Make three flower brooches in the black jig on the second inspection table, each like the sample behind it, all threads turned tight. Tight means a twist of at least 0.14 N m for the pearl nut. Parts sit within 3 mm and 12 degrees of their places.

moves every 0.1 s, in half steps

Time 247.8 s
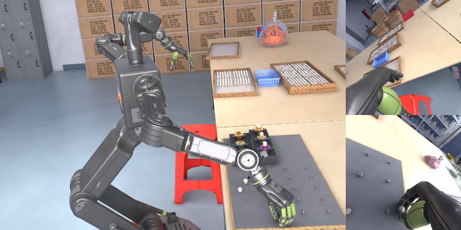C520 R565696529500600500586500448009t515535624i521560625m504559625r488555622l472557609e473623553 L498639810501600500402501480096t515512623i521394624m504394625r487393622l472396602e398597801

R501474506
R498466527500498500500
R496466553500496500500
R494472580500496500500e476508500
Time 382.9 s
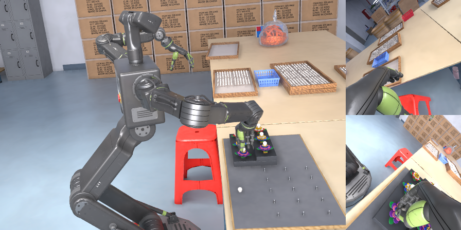C520 R551684635500600501489499599002t520539623i521553624m504558625r487552622l472553609e504616562 L498640810501600499402501480096t515512623i521394624m504394625r487393622l472396602e398597801

Rt492494501i500506501m500505501r500503500l500503500
R500500498t493492500i500507501m500506500r500505500l500505500
Rt498490500i500509500m500508499r500514500l500513500
Rt501493500i500508500m500505499
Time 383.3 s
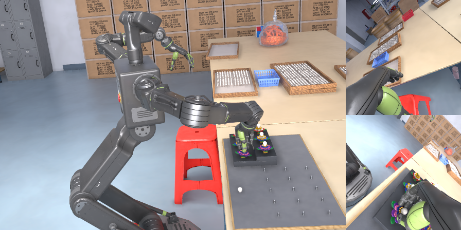C520 R551685635500600501488499599020t512529624i521562625m503566626r487561622l472562610e504616562 L498639810501600499402501480096t515512623i521394624m504394625r487393622l472396602e399597801

Rm500502500l500509500
Rt502499501l500504500
hold
Rt501500500
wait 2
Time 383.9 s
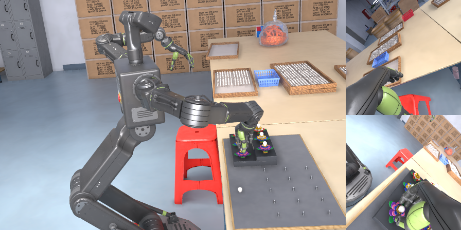C520 R551685635500600501488499599024t515527624i521566625m503567626r487567622l472569610e504616562 L498639810501600499402501480096t515512623i521394624m504394625r487393622l472396602e399597801

R502500500498462500500
R502500500498422500500
R504500501500408500500
R504498501500410500500e567492555
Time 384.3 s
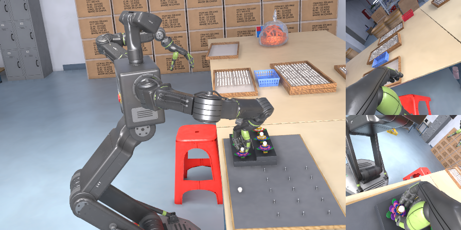C520 R551685635501600500438500579024t515527624i521566625m503567626r487567622l472569610e515615569 L498640810501600499402501480096t515512623i521394624m504394625r487393622l472396602e398597801

R502498502500410502500
R502498502500410502500
R500500502500410500500e554492563
R500500502498416500500
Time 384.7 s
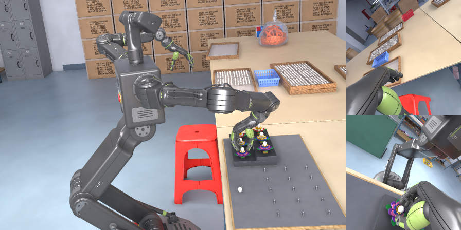C520 R552685636500600501402500522024t515527624i521566625m503567626r487567622l472569610e527613582 L498640810501600499402501480096t515512623i521394624m504394625r487393622l472396602e398597801

R502498500498448500500
R500498500
hold
hold
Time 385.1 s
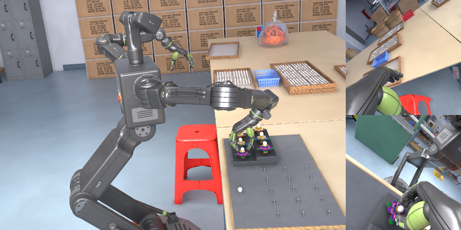C520 R552685636500600500400500507024t515527624i521566625m503567626r487567622l472569610e530613586 L498640810501600499402501480096t515512623i521394624m504394625r487393622l472396602e399597801

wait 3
Rt500505500i500496500m501494499r500495500l500494500
Rt500510500i500490500
Rm500494499r500495500l500494500
Rt500504500i500496500m500496500r500495500l500495500
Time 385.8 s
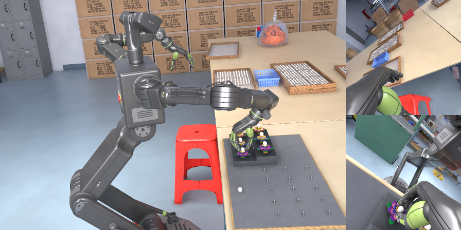C520 R552685636500600500400500507012t515534624i521560626m504561625r487562622l472563610e530613586 L498640810501600499402501480096t515512623i521394624m504394625r487393622l472396602e399597801

Rt500498500i500501500m500496501r500495500
Rt501501499i500498499m500501500r500494500l500495500
Rt501511497i500493498m500500499
Rt502521493i499488496m500498498
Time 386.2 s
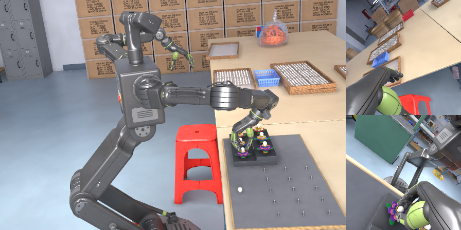C520 R552685636500600500400500507010t515534624i521559625m504559625r487556622l472557610e530613586 L498640810501600499402501480096t515512623i521394624m504394625r487393622l472396602e399597801

Rt503526490i499485495m500495498
Rt503523491i499484494
R500500498500506500500t502518493i499484494r500499500
R498500498500544498500t502512496i498486495m500496499
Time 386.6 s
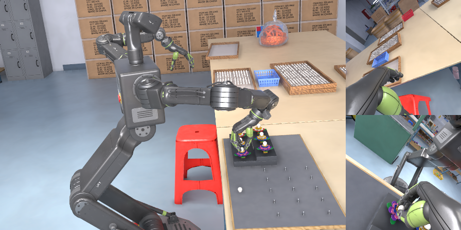C520 R552685636500600500400500509006t515539623i522560626m504559624r487555622l472556610e530613586 L498640810501600499402501480096t515512623i521394624m504394625r487393622l472396602e399597801

R497500496500586498500m500497499
R497500494502604500500
R497500496502606500500t505514495i499488496
R498500498502606500500t508516494i500490496m501496498e428500436
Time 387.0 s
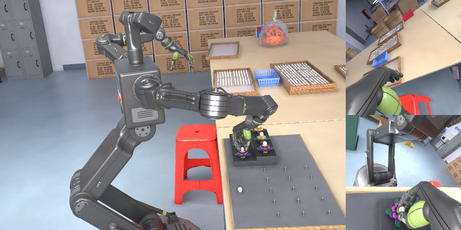C520 R551685635500600499431500572006t508537623i521556625m503560625r487554622l472556610e519615573 L498639810501600499402501480096t515512623i521394624m504394625r487393622l472396602e399597801

R498500498502606500500t511516495i500492497m501494498
R498500498500606500500t514515495i499494498m501493497
R498500500500596500500t509514495m500491496
R498500500502538500500t505514495m500490496
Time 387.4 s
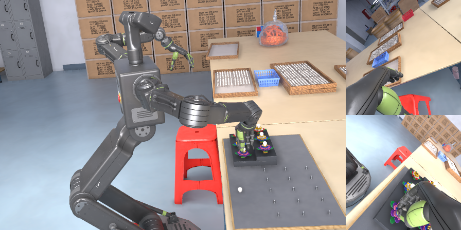C520 R551685635500600500501500600000t519543622i521552624m504560625r487554622l472556610e502616561 L498639810501600499402501480096t515512623i521394624m504394625r487393622l472396602e399597801

R502500500502478500500t498511495i500496498m500496498
R504500499500466500500t497504498i500499499m500502501r500503500l500502500
Rt496492501i500506500m500507501r500508500l500506500
Rt497483503i500510501m500510502r501511500l499510500
